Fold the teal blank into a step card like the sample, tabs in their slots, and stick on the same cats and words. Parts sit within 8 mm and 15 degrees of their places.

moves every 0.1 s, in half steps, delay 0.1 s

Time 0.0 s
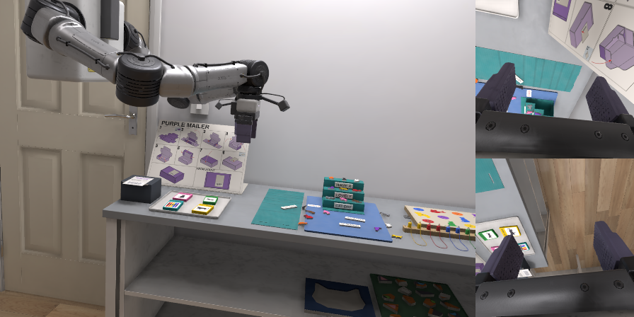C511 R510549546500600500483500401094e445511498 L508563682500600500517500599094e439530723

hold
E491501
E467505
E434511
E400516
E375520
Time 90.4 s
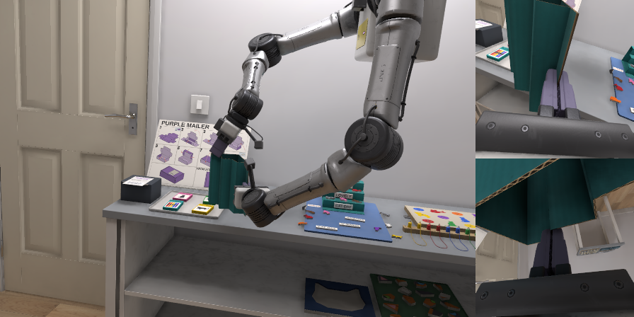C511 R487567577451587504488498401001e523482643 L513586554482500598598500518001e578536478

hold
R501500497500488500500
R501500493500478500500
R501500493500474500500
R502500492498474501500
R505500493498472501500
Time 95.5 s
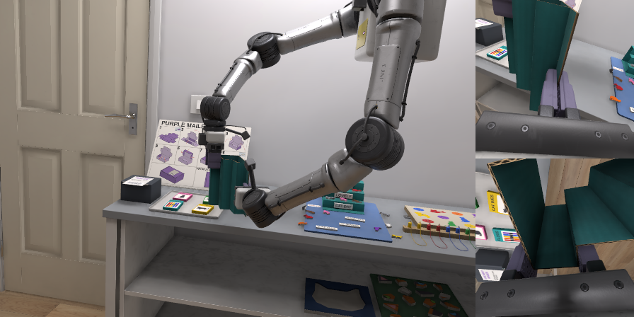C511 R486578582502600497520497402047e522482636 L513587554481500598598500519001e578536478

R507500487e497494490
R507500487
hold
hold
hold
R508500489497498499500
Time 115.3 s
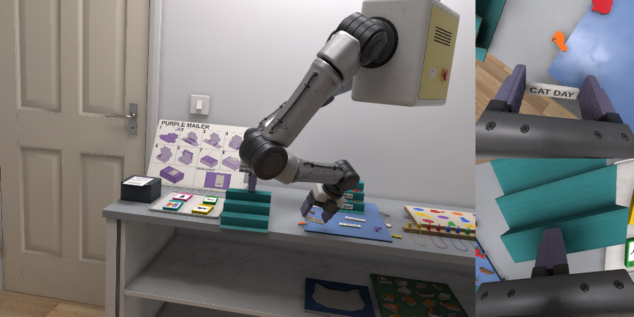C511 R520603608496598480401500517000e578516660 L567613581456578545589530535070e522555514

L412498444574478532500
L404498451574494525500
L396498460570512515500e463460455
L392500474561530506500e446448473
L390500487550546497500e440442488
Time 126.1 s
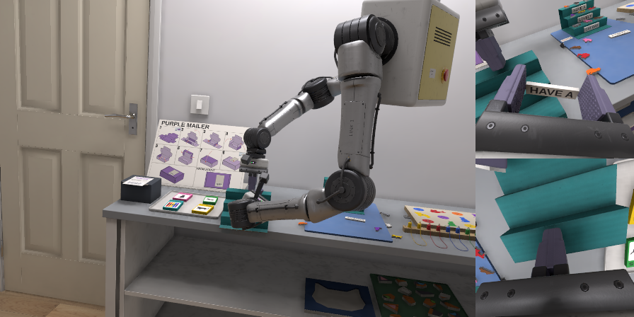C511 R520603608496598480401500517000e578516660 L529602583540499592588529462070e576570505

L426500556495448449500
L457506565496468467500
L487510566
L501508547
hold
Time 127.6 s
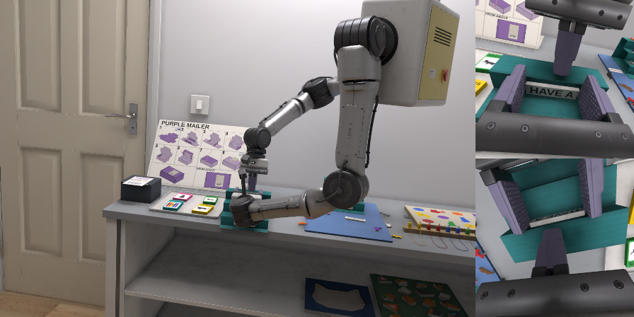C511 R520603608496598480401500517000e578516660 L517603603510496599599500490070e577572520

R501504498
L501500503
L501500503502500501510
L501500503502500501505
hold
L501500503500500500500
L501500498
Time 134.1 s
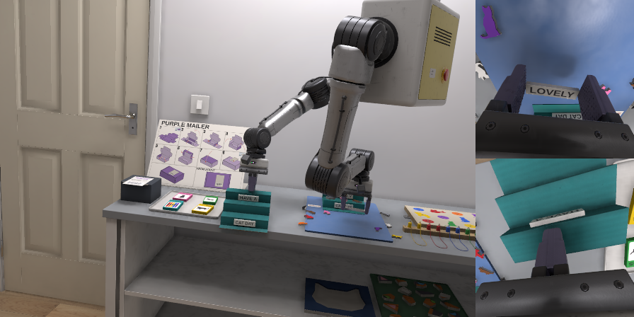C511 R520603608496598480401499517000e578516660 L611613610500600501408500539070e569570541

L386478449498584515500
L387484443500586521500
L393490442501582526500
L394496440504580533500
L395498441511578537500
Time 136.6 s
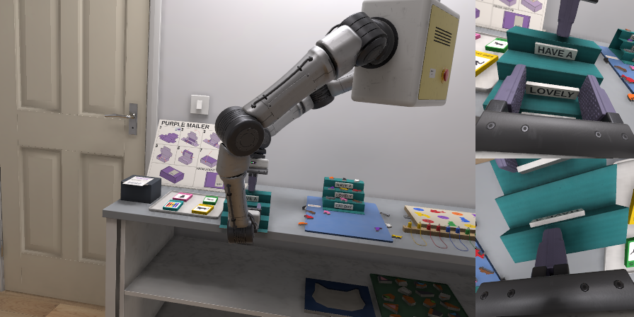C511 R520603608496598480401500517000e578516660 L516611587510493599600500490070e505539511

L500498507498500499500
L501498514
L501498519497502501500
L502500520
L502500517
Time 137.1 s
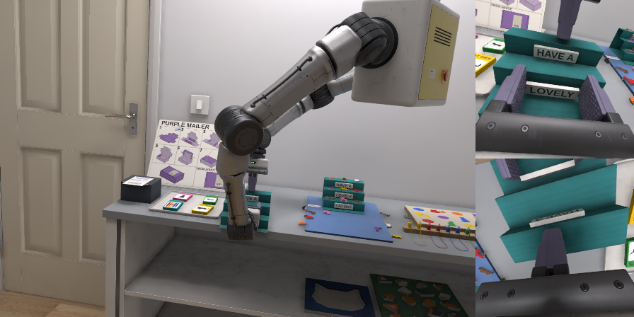C511 R520603608496598480401500517000e578516660 L516611590511495599599500489070e504538512

L501500514
hold
hold
L500498504
hold
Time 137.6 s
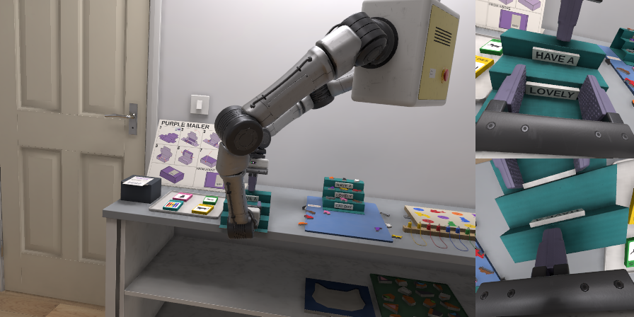C511 R520603608496598480401500517000e578516660 L516611592511495599599500489070e504538514

L501500503500500500524
R501490498
R501472498 L500500500
R502452501
R504440505
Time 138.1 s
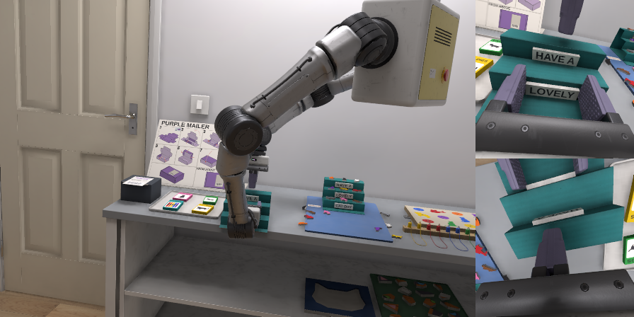C511 R520599608496598480401500517000e578515661 L516611592511495599599500489074e504538514

R511438509 L501500505495500501500
R517440515e506458534 L503498515490500501500
R524446519e513458538 L503498527492500502500
R532450525e520456544 L503500534
R538456529 L505500540
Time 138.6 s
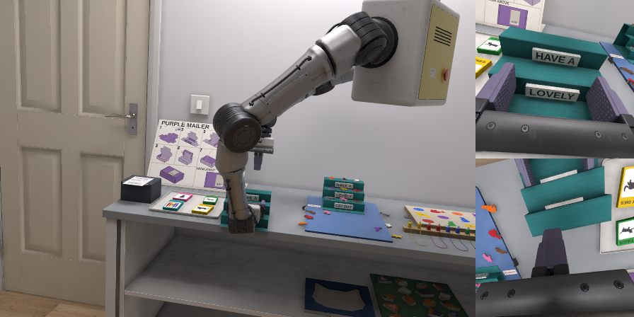C511 R524583612496598480401499517000e580504670 L517610596511500599599501489094e503537515

R542460531 L505500540
R544464532 L503500534
R543466534 L503500527
R537472528 L503500515
R527478521
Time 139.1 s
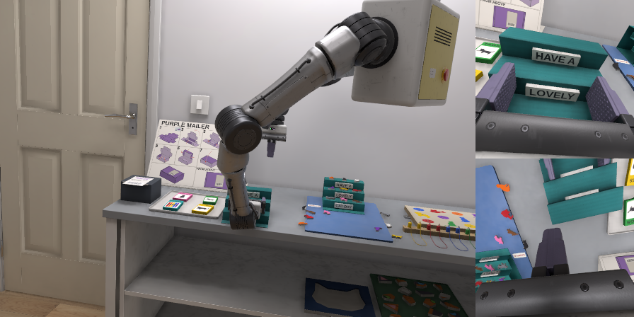C511 R535573620496598480401499517000e588495682 L518610605511500599599501489094e504539520

R516486512
hold
hold
hold
hold
R500500496498500499500
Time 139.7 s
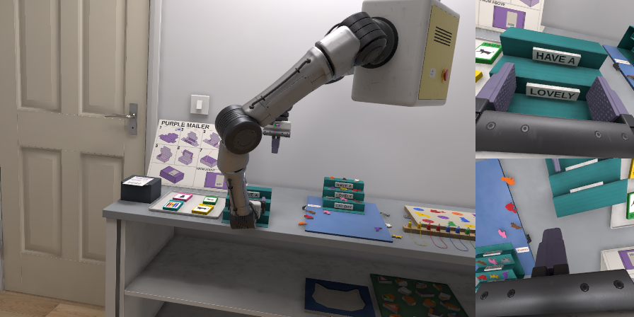C511 R538571622496598480401500517000e592493686 L518611605511500599599501489094e504539521

R499498486497498501500
R498496476494498503500e499518495
R496494467491498504500e505532496
R497492461491498504500e506538494
R495486453489496507500e507544492
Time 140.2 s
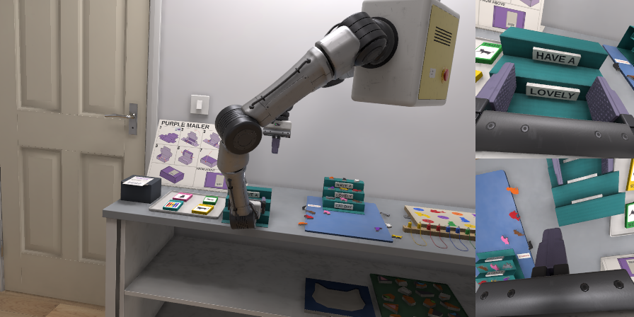C511 R538570617495597475401499516000e592496685 L518611605511500599599501489094e504539521

R494482448486498508500e508550491
R494478448483498509500e512556488
R492472447481500509500e515562486
R490468450480502511500e520570482
R487464455480504511500e524574479
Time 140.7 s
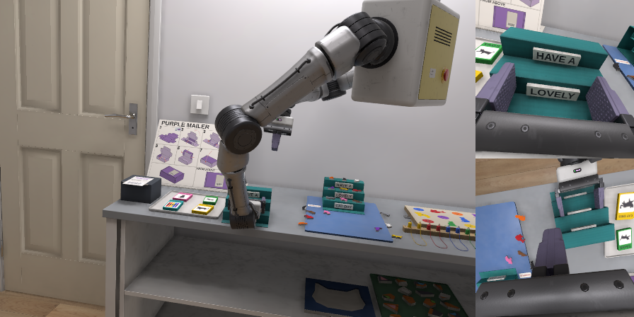C511 R536564603488591461401493515000e594510683 L518611605511500599599501489094e504539521

R486460464480508514500e529578475
R484460477480512514500e535580472
R485460489479516513500e541582469
R485460505479520513500e546582464
R487466522481524512500e553582461
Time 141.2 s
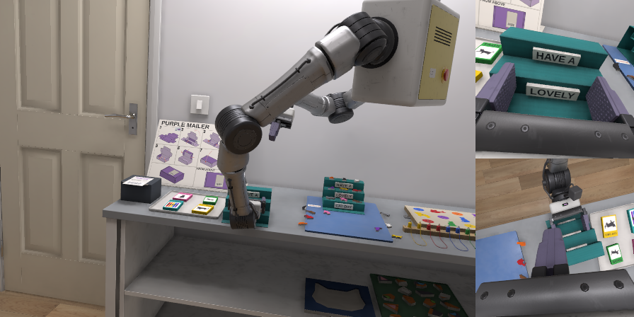C511 R532553597473580447405486527000e603530676 L518611605511500599599501489094e504539521

R488474540483528509500e558580455
R494482554484532507500e563576451
R503494571486536504500e569572450
R512508586488540500500e575568447
R523520595490542497500e579562444
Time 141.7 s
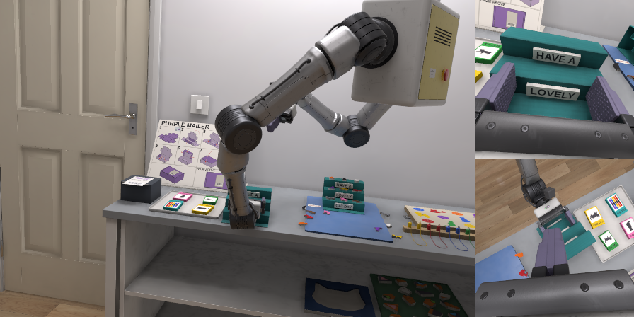C511 R531548611453570447417486555000e618550664 L518611605511500599599501489094e504539521

R537532603492544493500e582554443
R551544606494546490500e584548443
R566554608496546486500e585542441
R581560607498546483500e584534440
R594562601499546478500e583526442
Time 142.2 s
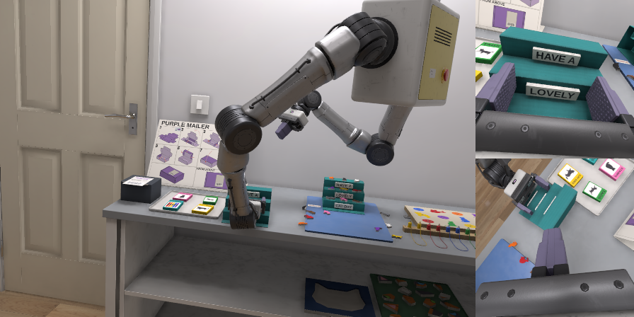C511 R544558639440572465446496584000e640564649 L518611605511500599599501489094e504539521

R605564594500544477500e582518443
R615564585501542475500e579512444
R621560575503538474500e575506447
R620552563503536474500e569502453
R618546555503532474500e563498456
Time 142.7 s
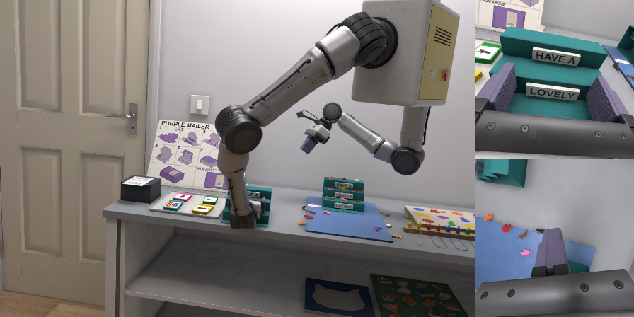C511 R574575662448585487481503598000e662569634 L518611605511500599599501489094e504539521

R614540546502528476500e555494461
R606532537501526478500e551492465
R597524529503522479500e545492471
R583518521502518480500e536492475
R567514516502516485500e528492479
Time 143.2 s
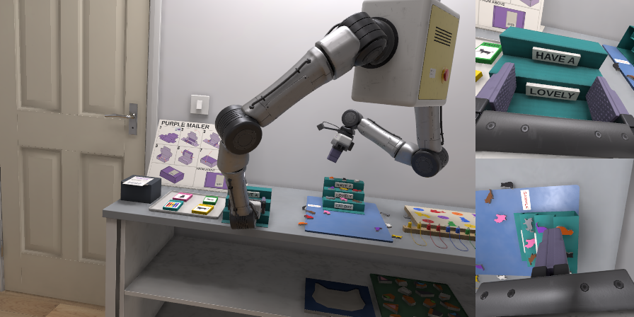C511 R603584673466594500506502600000e677567624 L518611605511500599599501489094e504539521

R550510510502512489500e522494485
R535506507502508492500e515496490
R519502504
hold
hold
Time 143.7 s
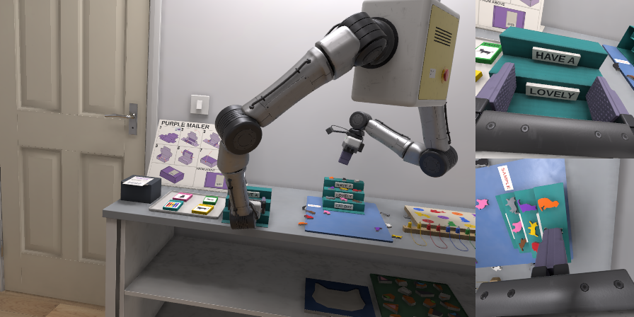C511 R613585675473596503514501599000e683566620 L518611605511500599599501489094e504539521

hold
hold
L498496476
L497492450
L497484433
L501476436498496496460
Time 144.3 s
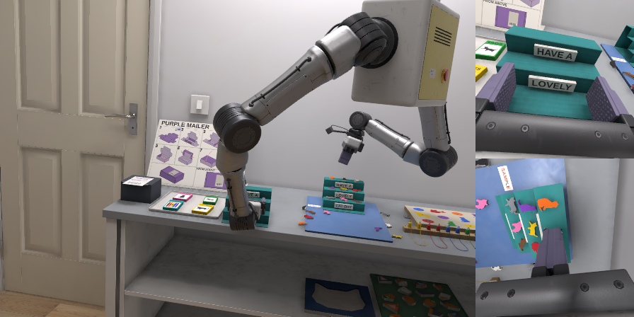C511 R613585675473596503514501599000e683566620 L517609598511500599599501489094e503537517

L510476448480480483460
L521482457463464469460e494464420
L529486462457456463500
L532490470458456464500
L534490474460454465463
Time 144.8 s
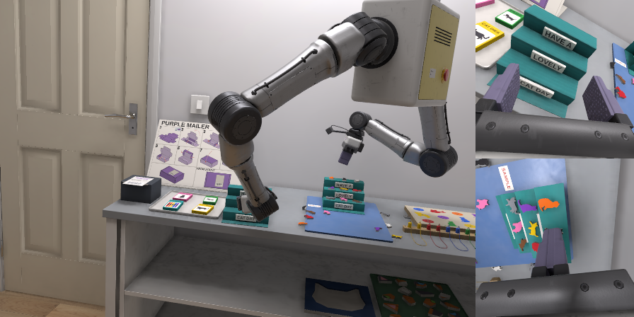C511 R613585675473596503514501599000e683566620 L522604585487526596596480518080e501529498

L534490474461452463500
L536492470461450463500
L539490465460446461500
L547488460461440459500e503512515
L549486459462436457500
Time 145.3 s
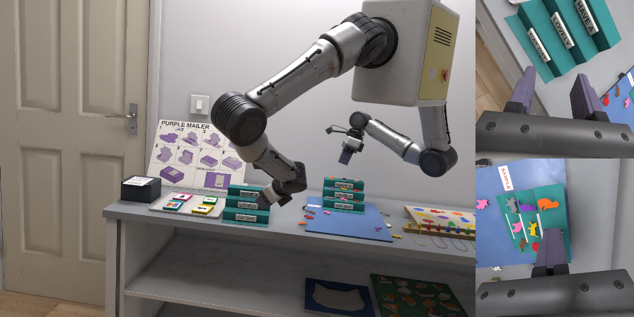C511 R613585675473596503514501599000e683566620 L533601576463568563561466572047e504530492

L551484465466434459500
L551478476470432460500
L545474494475428460500
L523476525479426460500
L502482548484424463500
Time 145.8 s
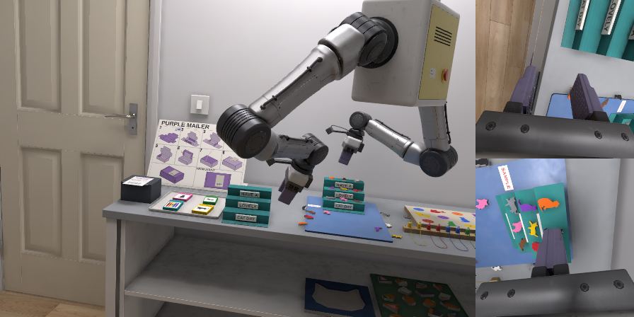C511 R613586675473596503514501599000e683566620 L544595572467592523502476597047e507537498

L488486560490420466500
L484488560493420468500e511526553
L481490561496420472500e513524549
L479490564500420477500
L482490563502418480500
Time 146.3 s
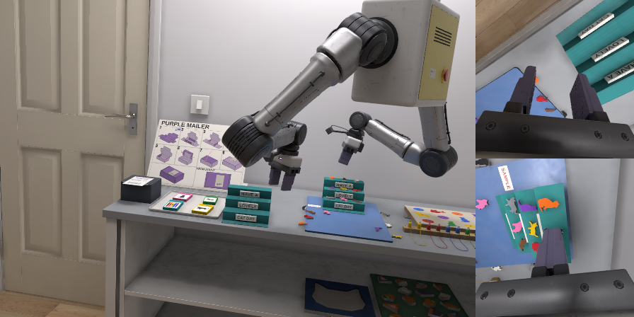C511 R613585675473596503514501599000e683566620 L541592587489599500432493573047e510545512

L482490563505416484500
L479490564505416491500
L479494560503424495500
L484510546502444497500
L490520529501466498500
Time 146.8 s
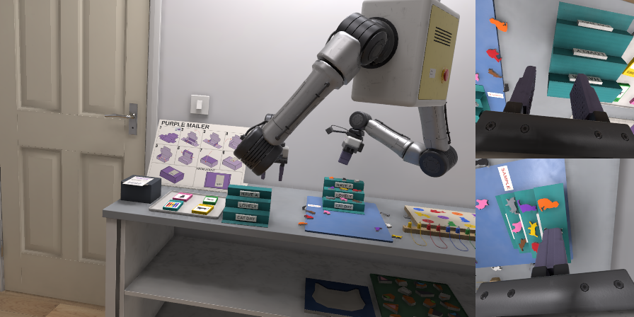C511 R613585675473596503514501599000e683566620 L535590605501600499400501505047e519553525

L496516511502484501500
hold
hold
hold
B497498494
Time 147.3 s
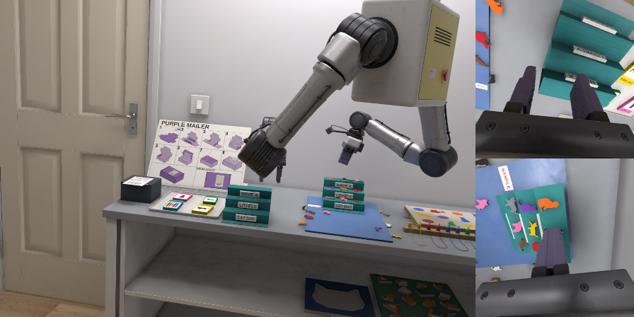C511 R613585675473596503514501599000e683566620 L535592606501600500400501497047e521554526

B490494481
B481489464
B473484449
B467479438
B465475432
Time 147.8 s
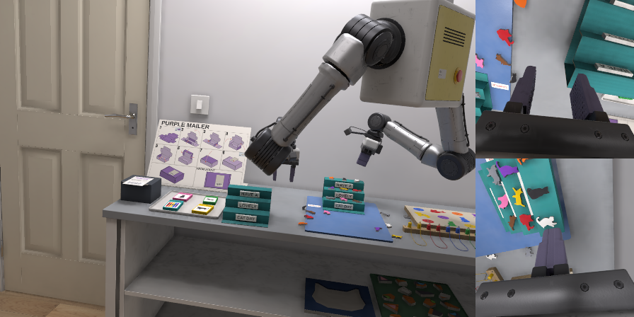C511 R641585672474596507528501596000e702566609 L554592616501600500401501512047e529554538

B465472431
B469472434
B474475442
B481480455
B489487471
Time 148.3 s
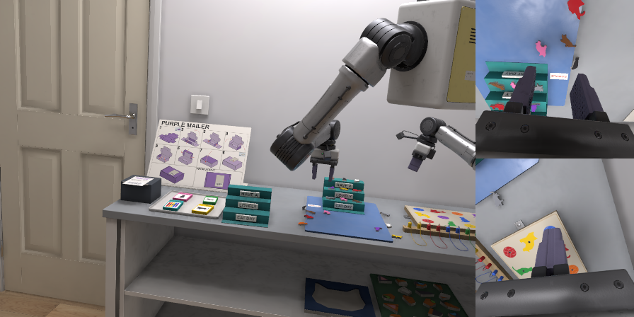C511 R684585665476596512547501588000e728566591 L587592628501600500405501532047e544554556

B496495488
hold
hold
hold
hold
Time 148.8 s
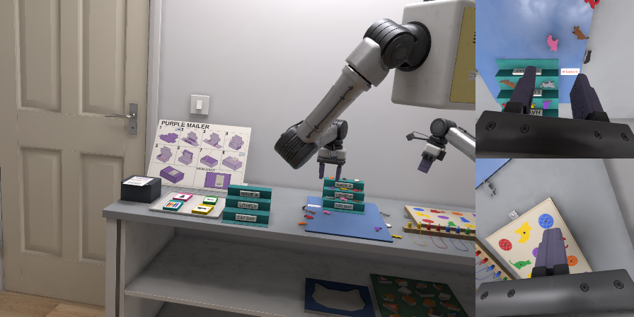C511 R690585663476596513550501586000e734566587 L591592630501600500407500536047e548554560

hold
hold
L503524496500498500490
L505552493500494500500
L505578491500490500500
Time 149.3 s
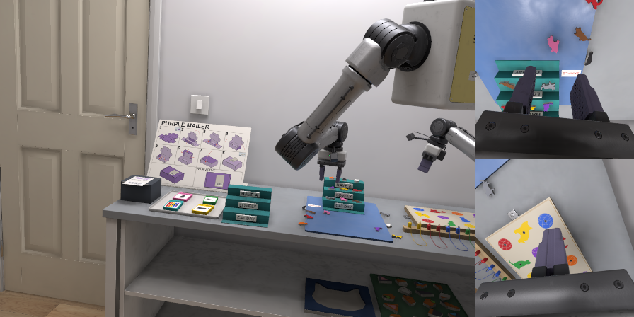C511 R690585663476596513550501586000e734566587 L592597629501600500406501534047e549555559

L503588494500490500500
L500582498500492502500
L500564498
L500534500502498500500
hold
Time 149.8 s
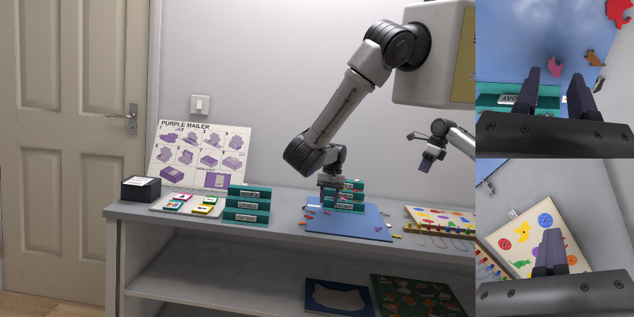C511 R690585663476596513550501586000e734566587 L592615628500600500404500528037e555559556

L498500500
hold
L500502500500500500497
L500514500500500500496
L500526500
L502532500500498500497
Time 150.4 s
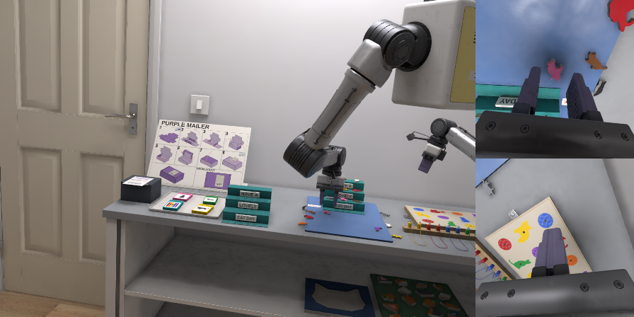C511 R690585663476596513550501586000e734566587 L592618628500600500404500528033e555559556

L500532500
L500526500500500500500
L500518500500500500497
L500508500500500500500
L500502500500500500497
